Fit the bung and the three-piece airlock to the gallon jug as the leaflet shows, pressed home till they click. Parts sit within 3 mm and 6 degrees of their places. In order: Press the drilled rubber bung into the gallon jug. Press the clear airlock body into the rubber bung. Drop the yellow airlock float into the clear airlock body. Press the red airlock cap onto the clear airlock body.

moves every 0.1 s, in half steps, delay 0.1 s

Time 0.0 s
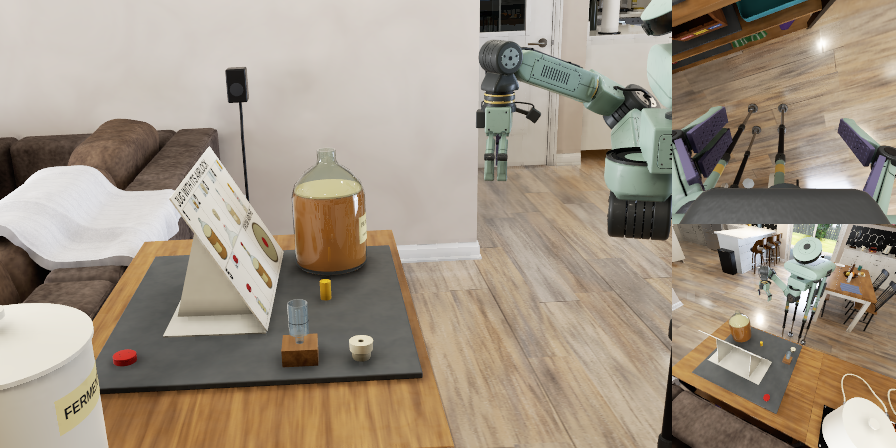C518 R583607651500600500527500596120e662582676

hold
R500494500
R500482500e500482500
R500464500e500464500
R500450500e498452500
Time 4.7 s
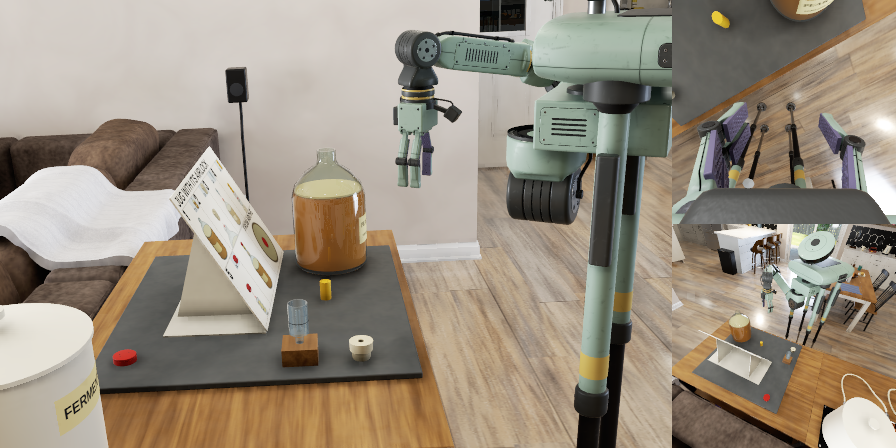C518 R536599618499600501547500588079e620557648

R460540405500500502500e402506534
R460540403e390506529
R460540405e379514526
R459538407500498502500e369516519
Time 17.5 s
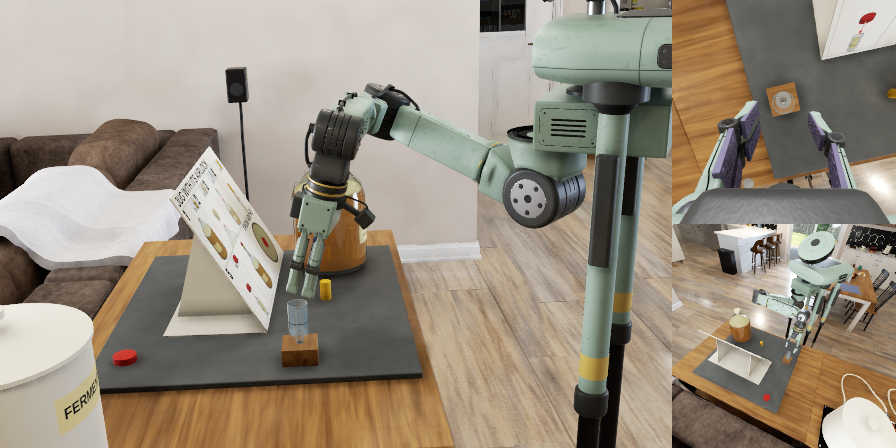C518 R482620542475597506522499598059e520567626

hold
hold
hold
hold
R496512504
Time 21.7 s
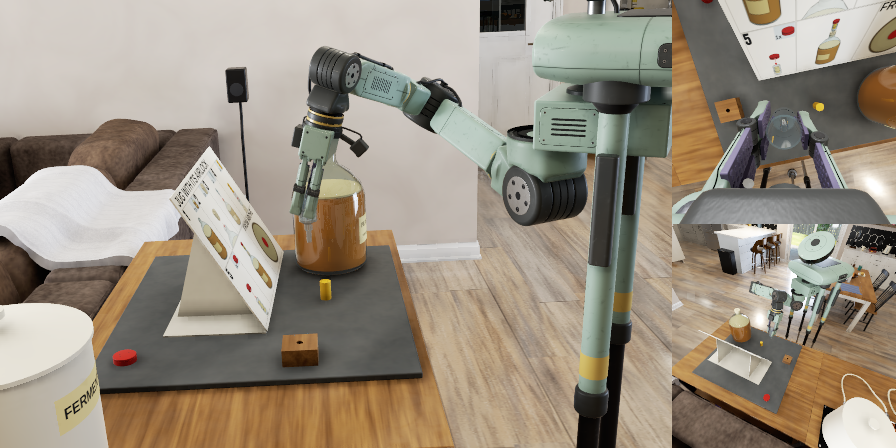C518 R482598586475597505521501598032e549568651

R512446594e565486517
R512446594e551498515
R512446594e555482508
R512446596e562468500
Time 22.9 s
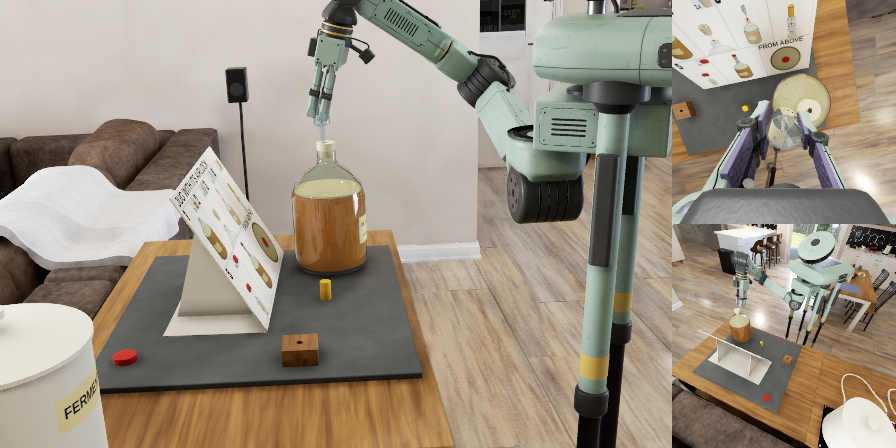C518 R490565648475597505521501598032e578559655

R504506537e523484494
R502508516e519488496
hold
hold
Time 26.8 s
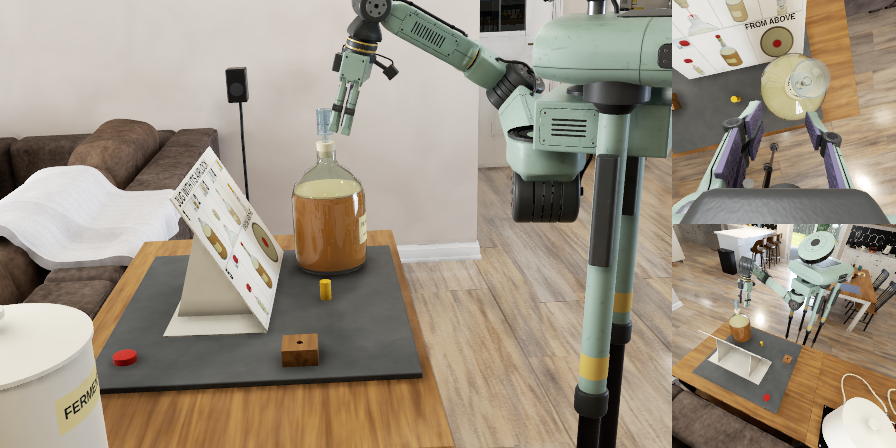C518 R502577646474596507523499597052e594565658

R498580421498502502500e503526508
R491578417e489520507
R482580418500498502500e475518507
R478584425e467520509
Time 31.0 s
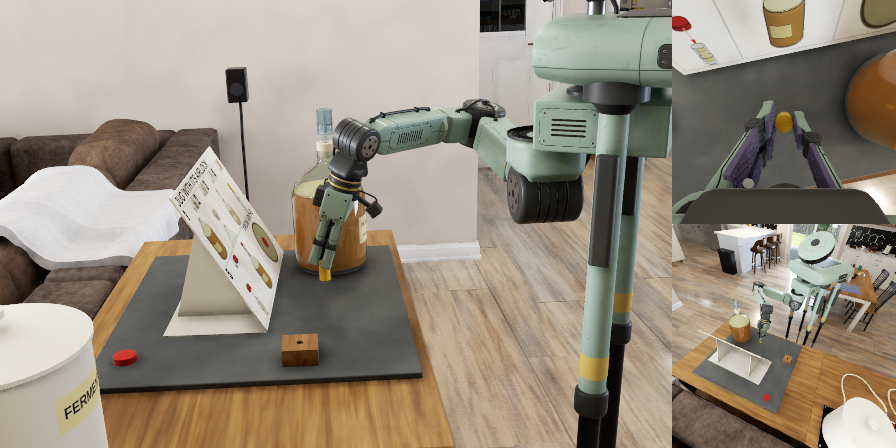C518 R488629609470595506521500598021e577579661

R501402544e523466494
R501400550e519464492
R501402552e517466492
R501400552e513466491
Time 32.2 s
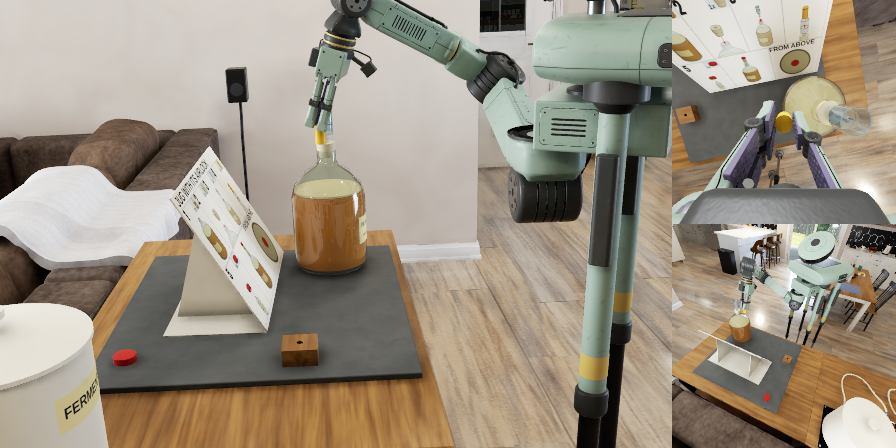C518 R489566639470595506521501598021e580555654

R506434559
R508462561e499482490
R508486555
R506502541
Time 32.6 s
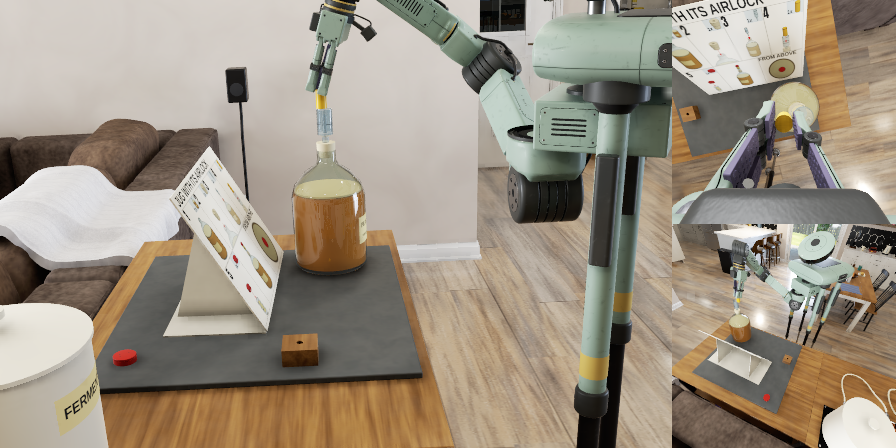C518 R490554650470595506521501598021e579552652

R504506522
R501504510
hold
hold
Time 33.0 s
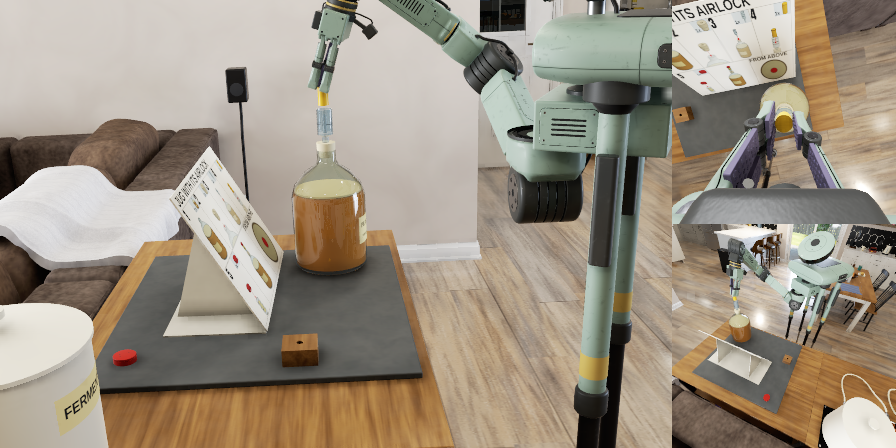C518 R491554655470595506521500598021e580552652

R500504500
R502508500
R502516500
R500522500
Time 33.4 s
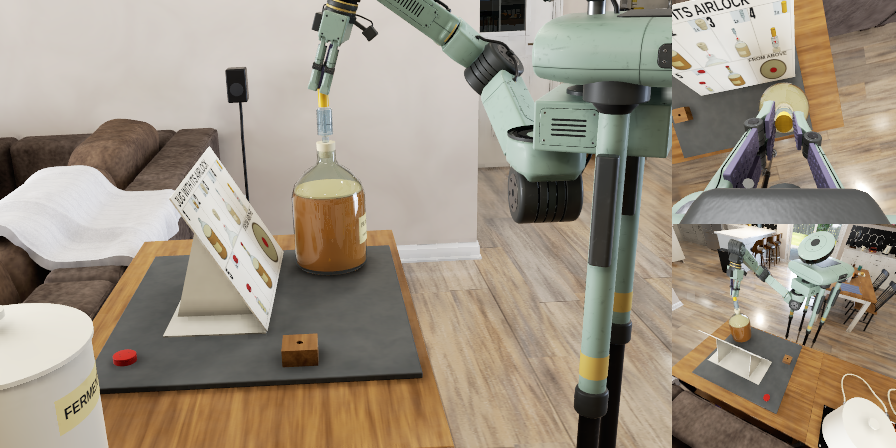C518 R491555655470595507521500598021e580553652

R500526500
R500526500
R500526500
R500522500e510508505
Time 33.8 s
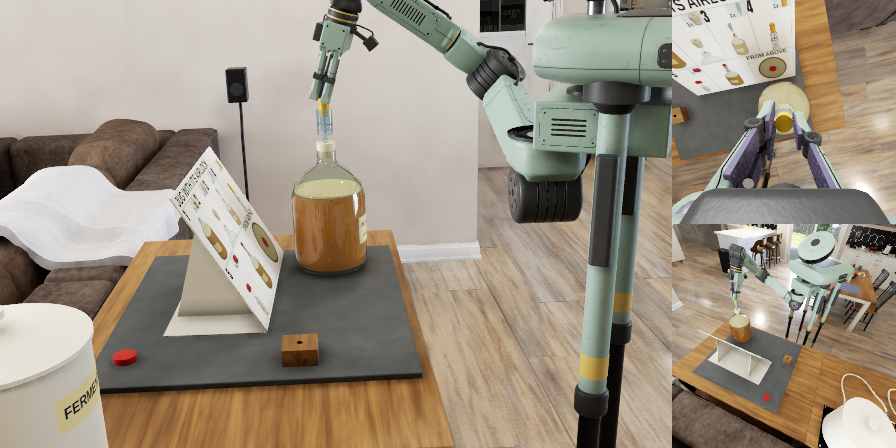C518 R491561655470595506521500598021e582557655

R500514500
hold
hold
hold
R500500500500500500511
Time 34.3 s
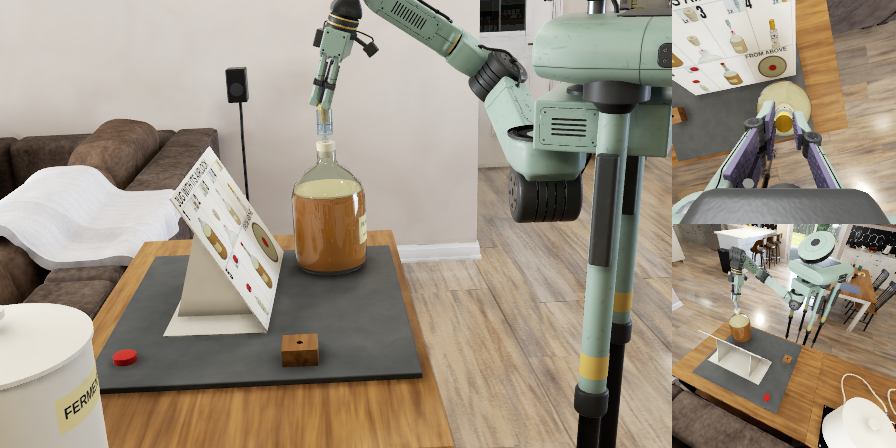C518 R491563655470595506521500598021e583557655

hold
hold
hold
hold
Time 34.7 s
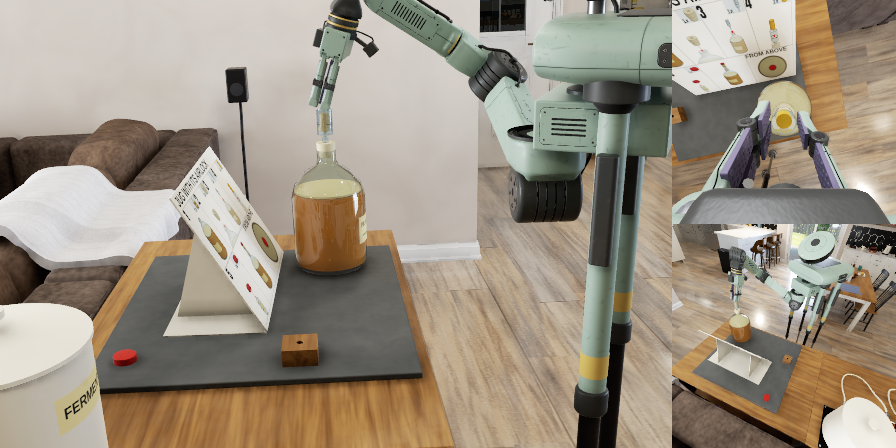C518 R491563655470595506521500598032e583557655

hold
hold
hold
hold
R495490491500500500530
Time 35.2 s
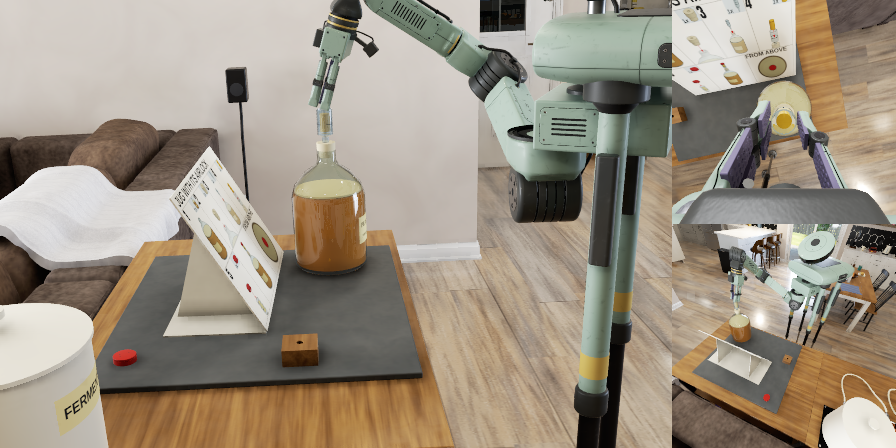C518 R491563655470595506521500598032e583557655

R488482481
R473482467
R458490459500502500500
R439498451e448478483
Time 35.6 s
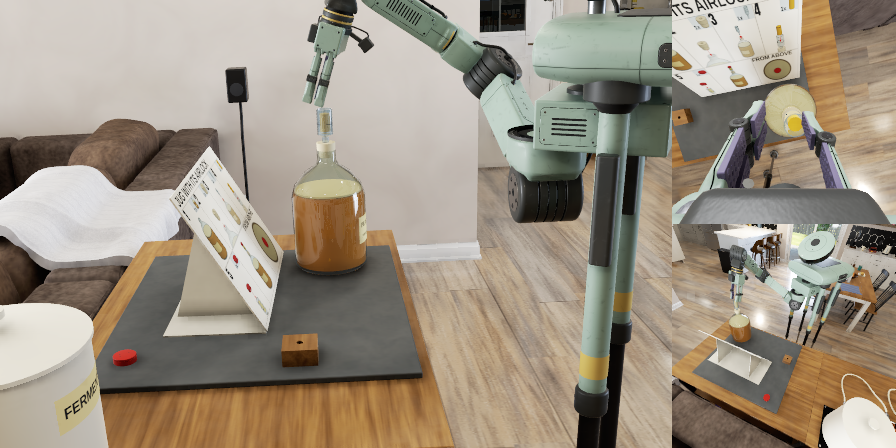C518 R487560650470595506521500598048e580555654

R426502442500502500500e436478477
R418504435500502500500e428482474
R414508433e422486472
R413512431500502500500e421488468
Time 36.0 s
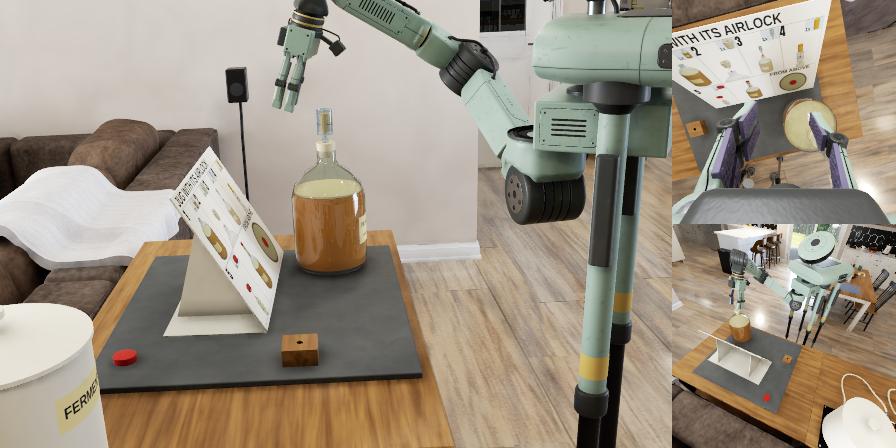C518 R472561638471595507523500597062e566551649

R413514431e423490464
R415514431502502502500
R415516429
R415520427500502502500e414520457
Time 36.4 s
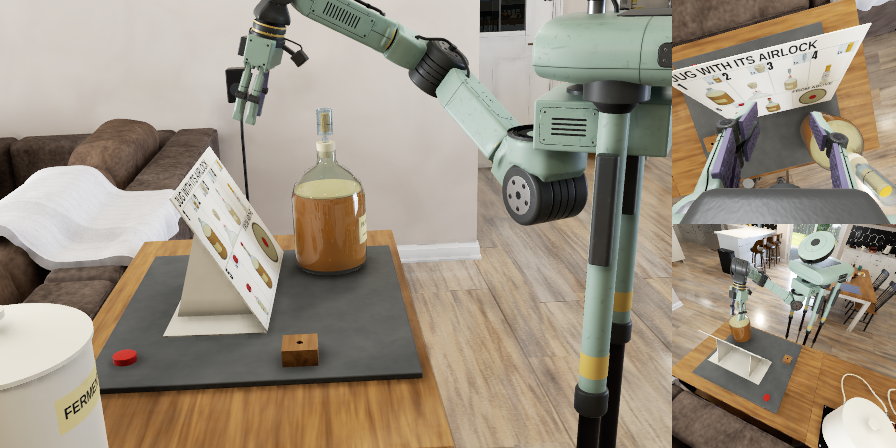C518 R454563623471595508524500597062e550549641

R417522429500502502500e412524453
R419528429500502502500e423518450
R421528428e434508443
R421532426502502504500
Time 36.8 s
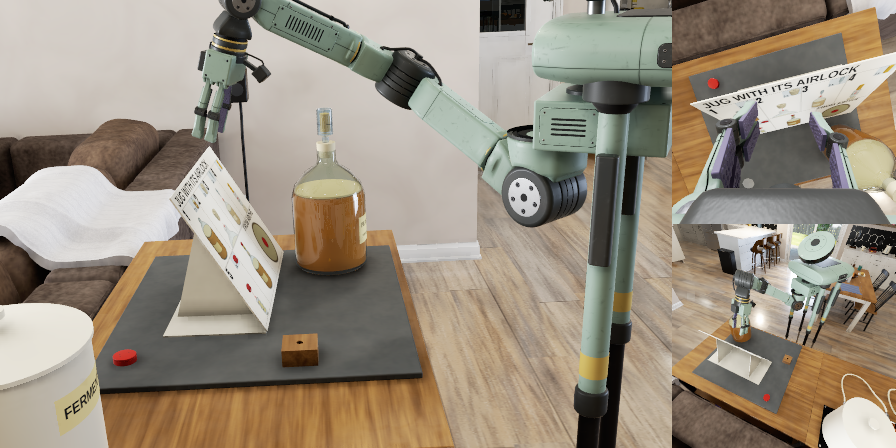C518 R437568608471595508526500597062e532552630

R425534428502504502500
R427538426500504502500
R429542424
R432548423500504502500e449522426
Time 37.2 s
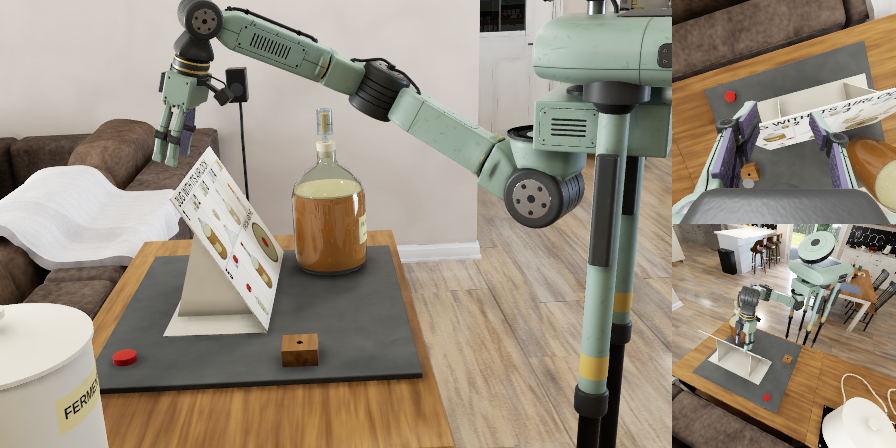C518 R422576592471595508528500596062e518555616

R435556425502504502500e455524427
R443562426502506502500e457528429
R451570427500506500500e461534432
R459576429498506500500
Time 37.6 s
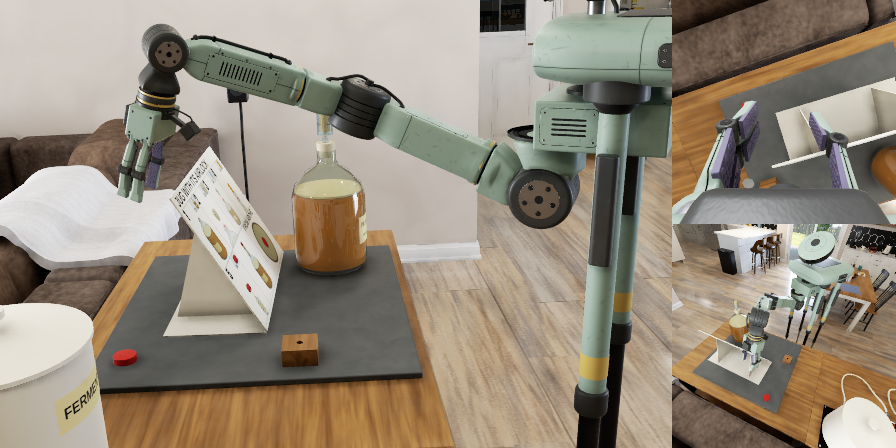C518 R409588575471595510532500595062e508560599

R469582434498508500500
R478588439498508498500
R486592442498508496500
R492598443498508496500
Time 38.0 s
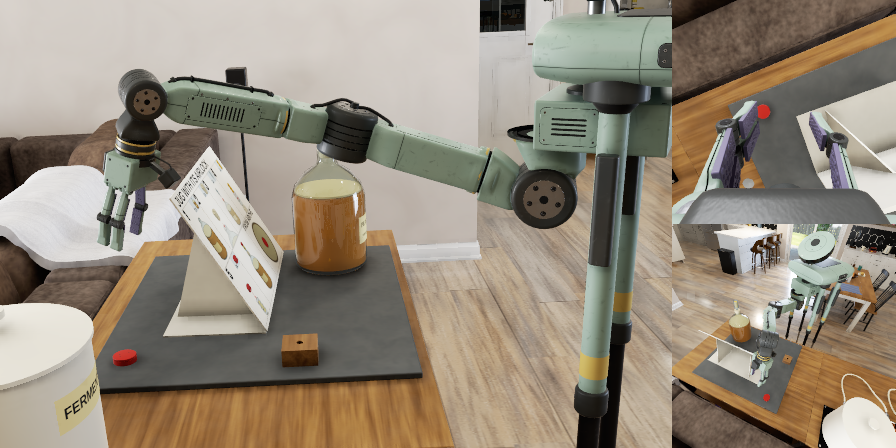C518 R404605562473596510537500593062e502569588

R497600447498510496500e486542478
R501602452498508496500
R504602458496508496500
R503596468496508496500
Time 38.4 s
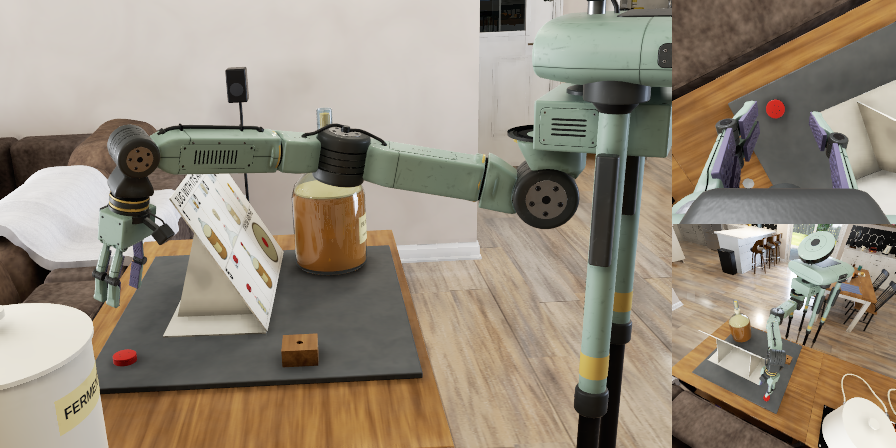C518 R403626551477597511542500591062e499578582

R500584478
R497562488498504498500
R499544494
R498522500
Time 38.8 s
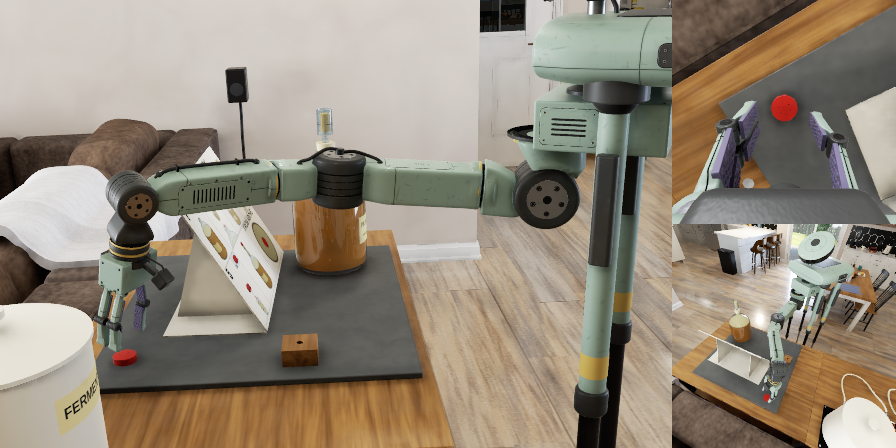C518 R403642547480597510546500589062e497588579

hold
hold
R500500500
R500502500
R498514502
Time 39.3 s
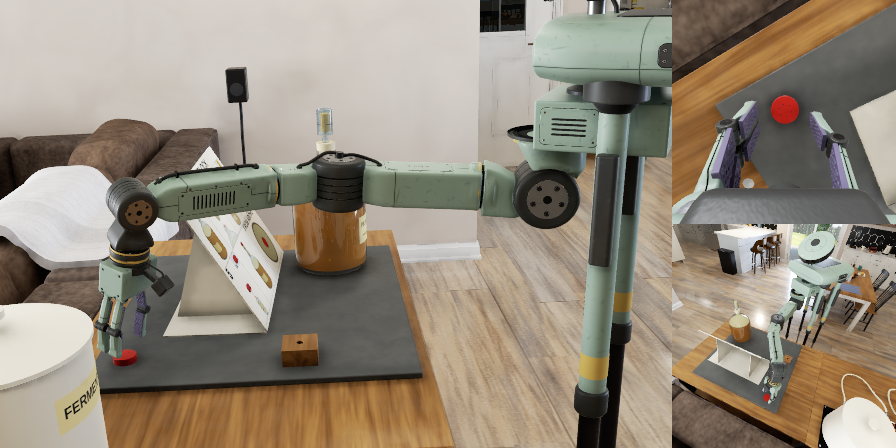C518 R403644547480597510546500589062e497589579

R495528506e502504500
R493534505e500510496
R494526503
R498516500
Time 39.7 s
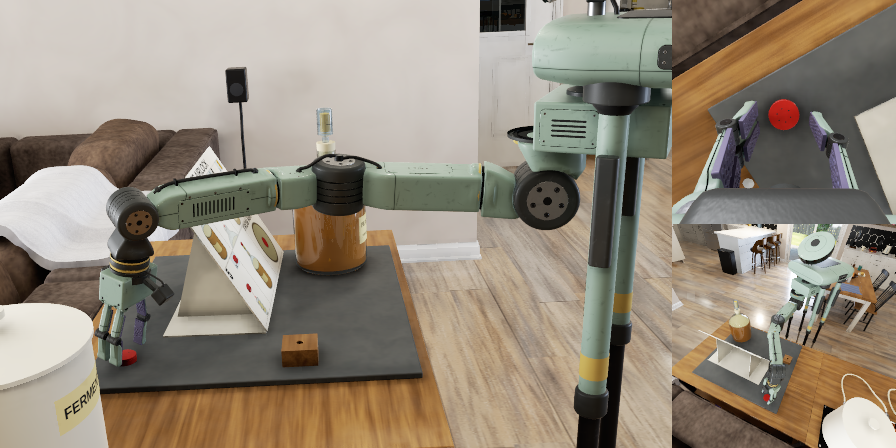C518 R402649548480597510546500589062e497591578

hold
hold
R500498500500500500460
R500498500500500500460
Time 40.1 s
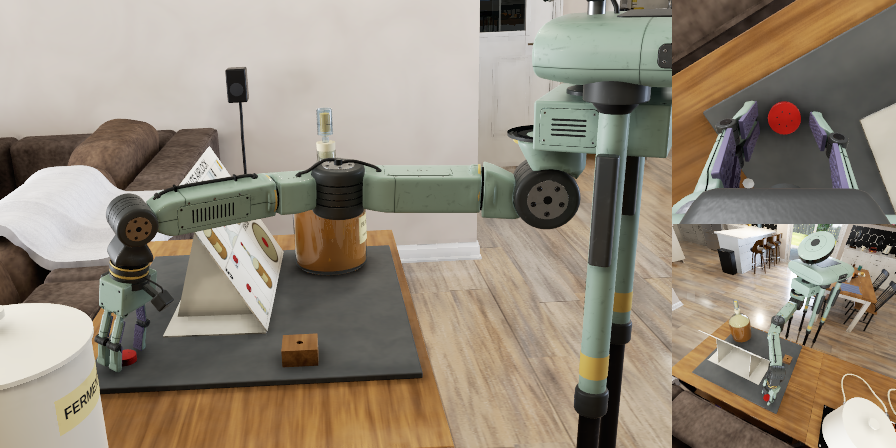C518 R402651548480597510546500589062e497592578

R500500500500500500460
R500500500500500500460
R500500500500500500460
R500500500500500500460
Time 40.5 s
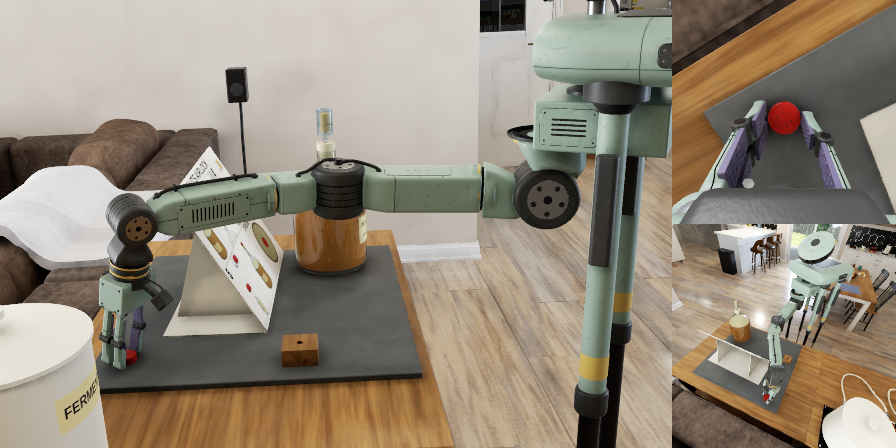C518 R402650548480598510546500589039e497592578

hold
hold
hold
hold
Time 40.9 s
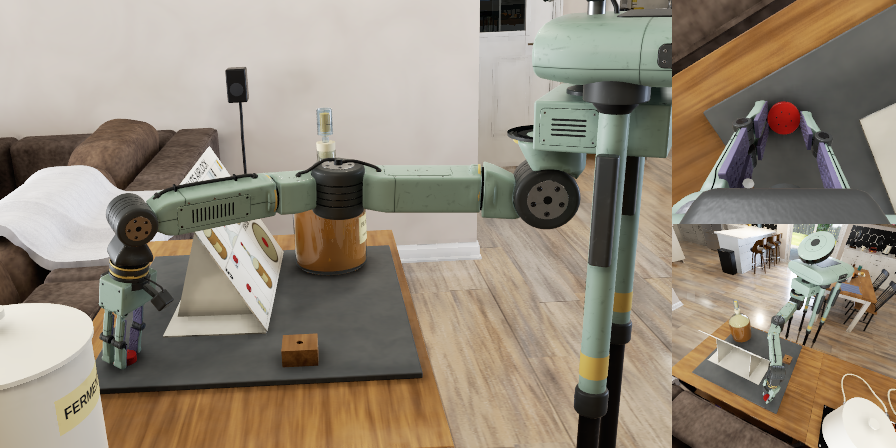C518 R402650548480597510546500589038e497592578

R500480502
R500458502
R499430508502498502500
R501416514502496502500
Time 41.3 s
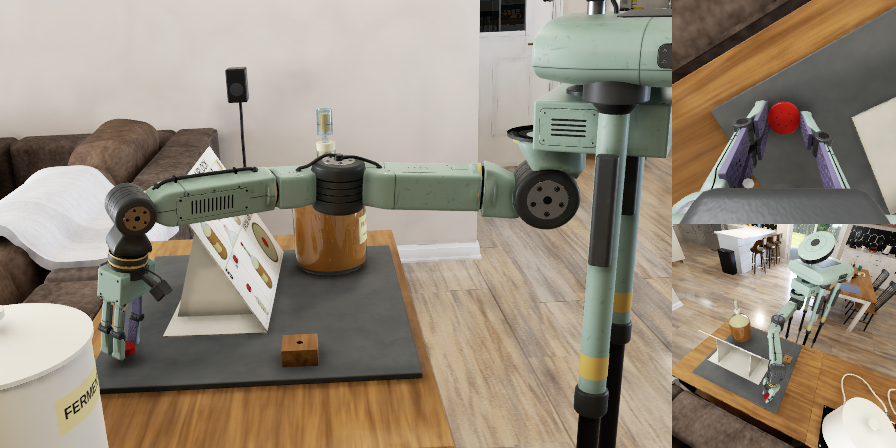C518 R402645548480597510546500589038e497590578

R500400522502494504500
R501394528502494504500e509446515
R505394533502494502500e513442511
R506394539502494502500
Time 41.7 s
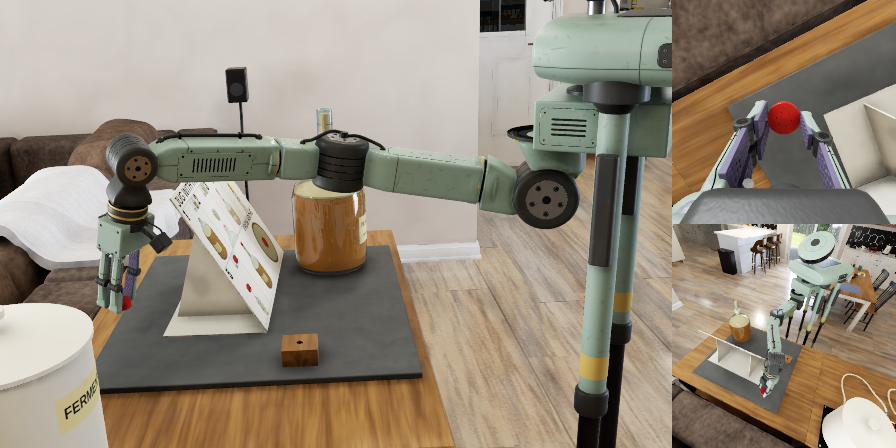C518 R402621554476597511542500591038e499577582

R510398543502492504500
R513400546502492504500
R517404550502494502500
R523408555502494500500
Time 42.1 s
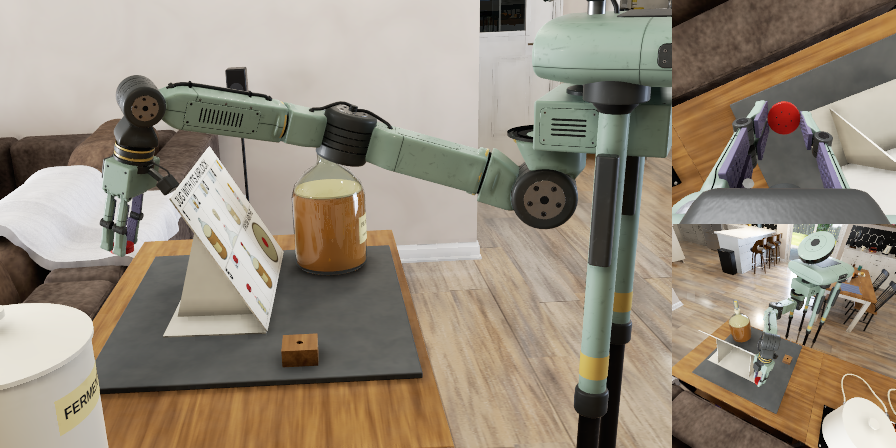C518 R404602562473596510537501593038e501570586

R532412562502494500500e526452539
R539418566500494500500e533452552
R547426571
R551436572498496498500
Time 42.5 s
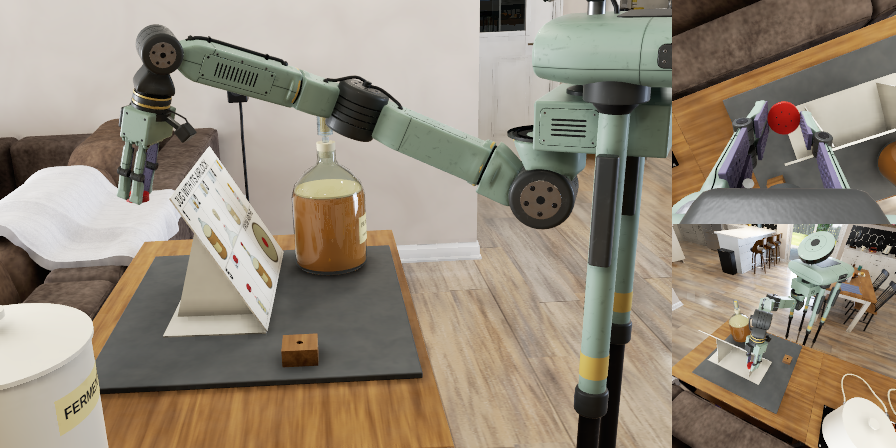C518 R412582577472596509533500594038e509558598

R559442574500496496500
R565446575498496496500
R567452573498498496500e552474566
R571456574498498496500e556474566
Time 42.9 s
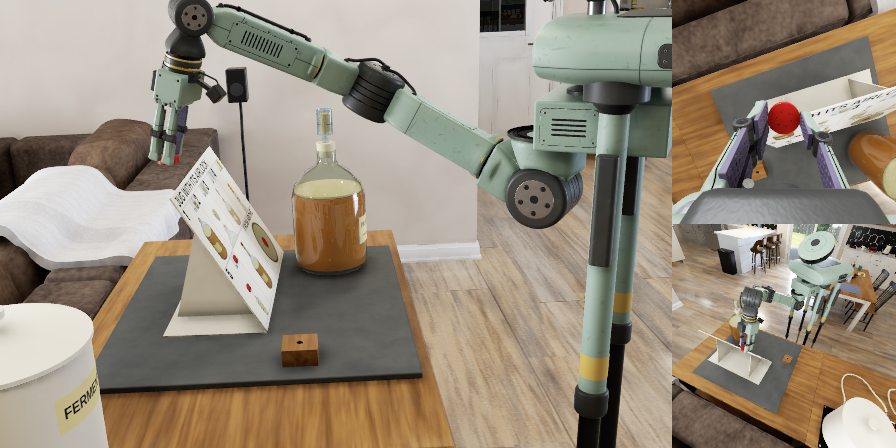C518 R423572591473596508531500595038e515554609

R575462574500496496500e558480564
R577468574498496496500e562486565
R579474574498498496500e564490561
R581476575498498496500e566494559
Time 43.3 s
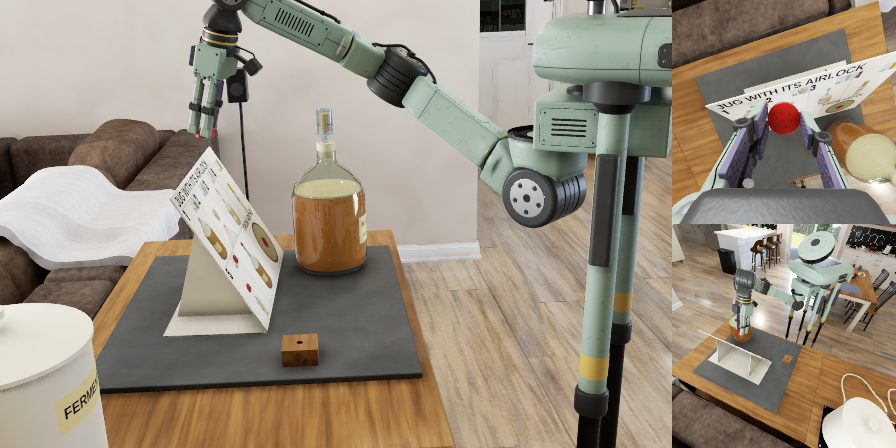C518 R439564607475596507528500596038e528550624

R583480577498496496500e570498558
R583486575
R583492573500498496500
R585494575500496496500
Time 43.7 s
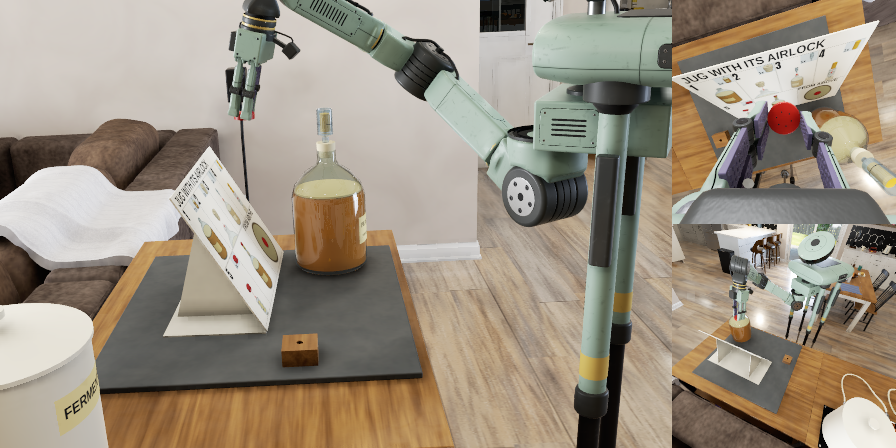C518 R458560625476597507526500597038e546550639

R585498575e576510546
R583500575498498498500e578512540
R585502573498498498500e577516536
R585506573498496498500e573520534
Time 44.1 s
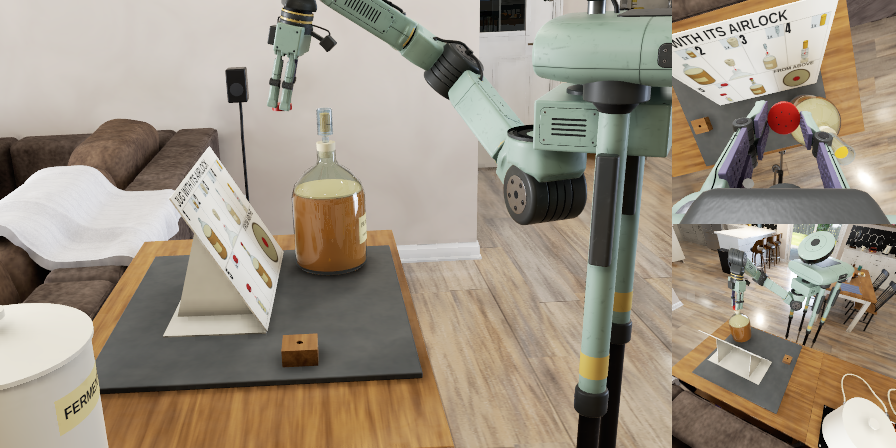C518 R476560641477597506524500597038e562553649

R576506566e566518527
R564508557500498498500e554518520
R552506546e543514514
R535504530500498498500e527510509
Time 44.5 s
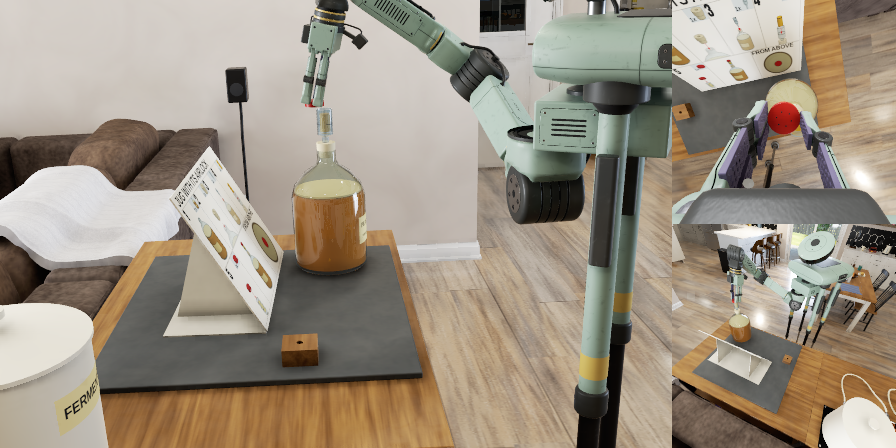C518 R489561652477597505522500598038e573556653

R517502514e514504503
R506502505
hold
hold
R500504500e506496499
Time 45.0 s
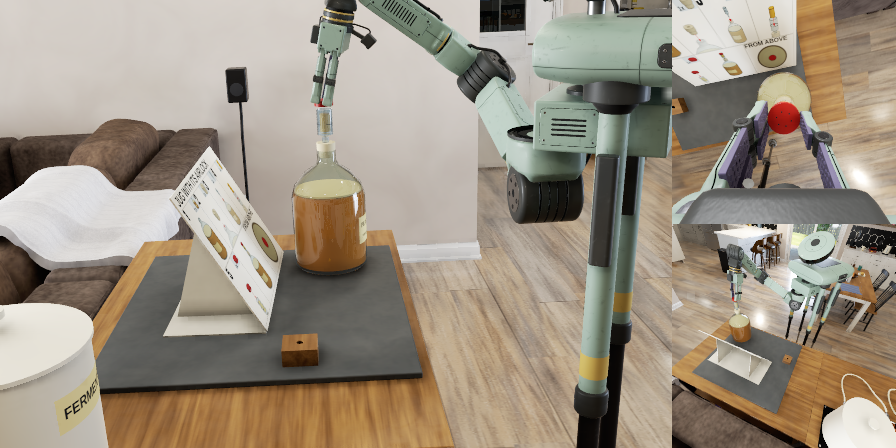C518 R492561655478597505521500598038e577557654

R500508502e512492497
R500510502e514492497
R500512500e512496499
R500514500e512500501
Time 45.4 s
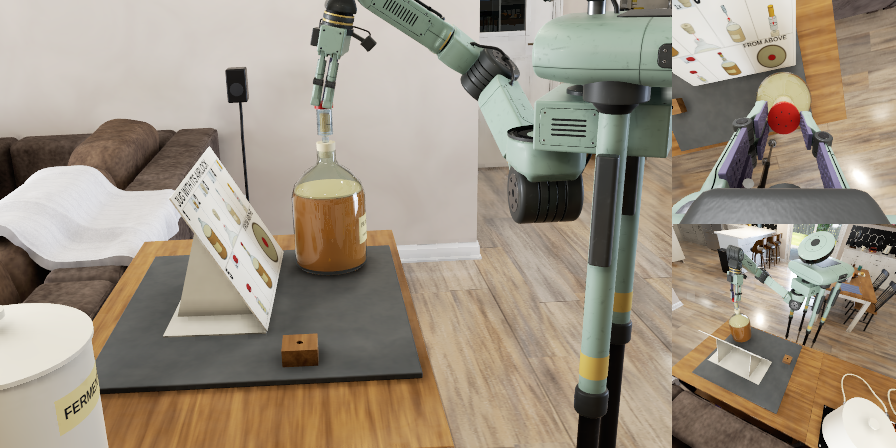C518 R492563655478597505521500598038e579556654

R500514500
R500508500
R500504500
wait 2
R500508500
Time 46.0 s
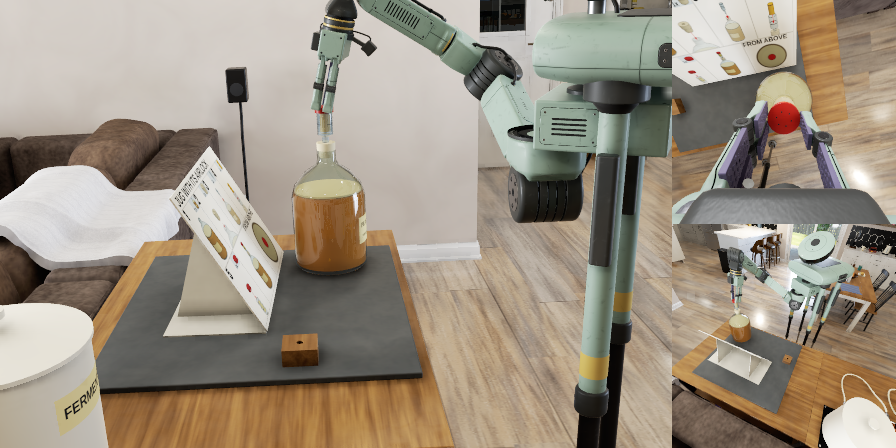C518 R492565655478597505521500598038e580556654

R500514500
R500520500
R500522500
hold
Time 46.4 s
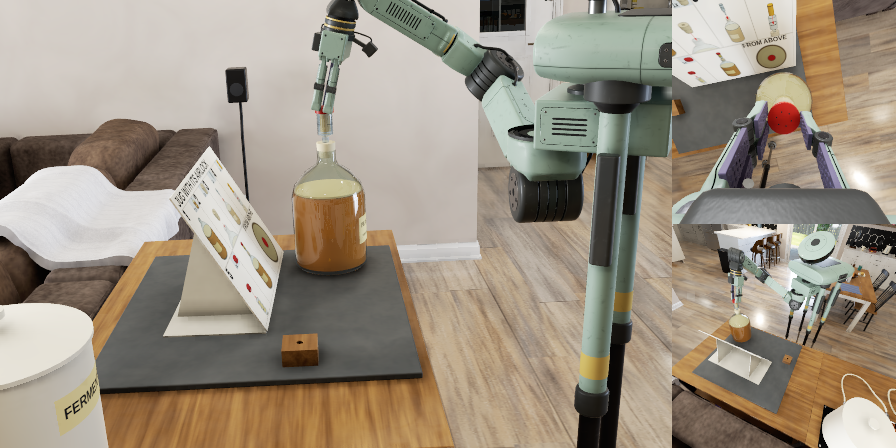C518 R492565655477597506521499598038e580557655

R498522502
hold
hold
R498510500
R498498500
